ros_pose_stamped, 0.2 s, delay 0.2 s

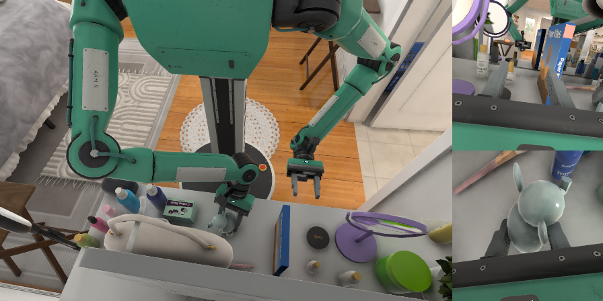R 442 97 34, 53 -16 -83, -28 -96 0, 47. L 337 326 105, 98 0 20, 0 -100 0, 55. Camera 672 163 831, -53 -12 -84, -15 99 -5
right_pose: {position: {x: 0.4416, y: 0.0973, z: 0.0341}, orientation: {x: 0.947, y: -0.136, z: 0.287, w: 0.042}}
right_gripper: {position: 0.0468}
left_pose: {position: {x: 0.3370, y: 0.3258, z: 0.1055}, orientation: {x: 0.631, y: -0.002, z: 0.776, w: 0.001}}
left_gripper: {position: 0.0545}

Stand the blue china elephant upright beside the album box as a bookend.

right_pose: {position: {x: 0.4458, y: 0.1054, z: 0.0548}, orientation: {x: 0.953, y: -0.090, z: 0.287, w: 0.028}}
right_gripper: {position: 0.0370}
left_pose: {position: {x: 0.3368, y: 0.3259, z: 0.1056}, orientation: {x: 0.631, y: -0.002, z: 0.776, w: 0.001}}
